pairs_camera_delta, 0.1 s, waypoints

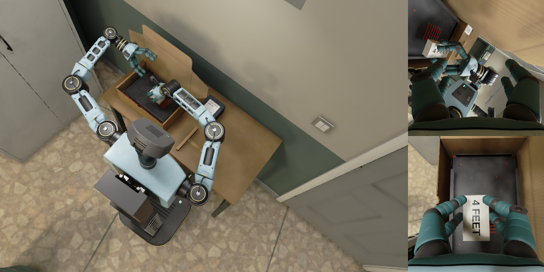R -269 -232 1503, -53 -3 85, 61 -70 36, 25, tips 19 -23 129, 19 19 129, -19 30 131, -19 -31 131. L -285 -357 1404, 76 59 26, 61 -53 -58, 99, tips 19 58 131, 19 -57 131, -19 -58 131, -19 58 131. Base. Camera 1486, 10 -38 -92

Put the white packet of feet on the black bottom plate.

R: position x=-4 y=+14 z=+38 rotation rx=+0.0 ry=+0.0 rz=+0.0 grip=-1 thumb thumb_x=+0 thumb_y=+0 thumb_z=+0 index index_x=+0 index_y=+0 index_z=+0 middle middle_x=+0 middle_y=-12 middle_z=-2 ring ring_x=+0 ring_y=+12 ring_z=-2 | L: position x=+0 y=+0 z=+0 grip=+1 thumb thumb_x=+0 thumb_y=+0 thumb_z=+0 index index_x=+0 index_y=+0 index_z=+0 middle middle_x=+0 middle_y=+0 middle_z=-1 ring ring_x=+0 ring_y=+0 ring_z=+0 | base forward=+0 left=+0 turn_left=+0.0
